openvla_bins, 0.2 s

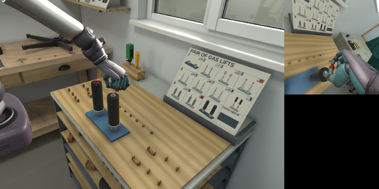R -100 -15 776, -5 85 52, 98 13 -13, 5, tips 18 32 106, 18 60 108, 7 45 63, -10 42 56, -22 42 51. Base. Camera 629, 5 -85 -52

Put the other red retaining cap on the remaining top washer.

123 132 131 128 128 128 0 128 128 128 128 128 128 128 128 128 128 128 128 128 128 128 128 128 128
